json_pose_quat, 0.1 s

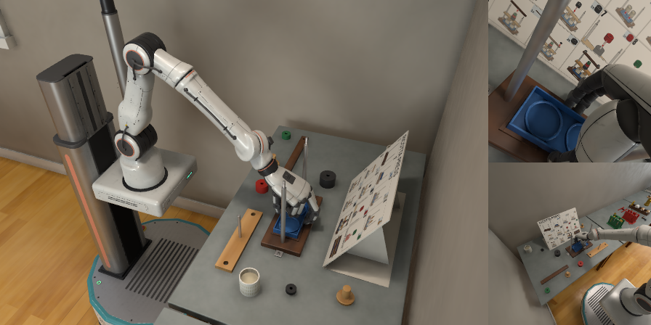R 645 -6 43, 0 0 -100, 100 -1 0, 75, tips 22 19 177, 34 115 178, 9 115 178, -14 61 79, -31 59 72. Base. Camera 914 -966 1055, -32 71 -62, 92 38 -4
{"arm": {"position": [0.645, -0.006, 0.043], "rotation": [0.001, 0.710, 0.704, -0.002], "gripper": 0.075, "thumb": [0.022, 0.019, 0.177], "index": [0.034, 0.115, 0.178], "middle": [0.009, 0.115, 0.178], "ring": [-0.014, 0.061, 0.079], "little": [-0.031, 0.059, 0.072]}, "base": [0.000, 0.000, 0.000]}

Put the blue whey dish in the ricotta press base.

{"arm": {"position": [0.645, -0.005, 0.044], "gripper": 0.073, "thumb": [0.022, 0.018, 0.177], "little": [-0.030, 0.059, 0.073]}}
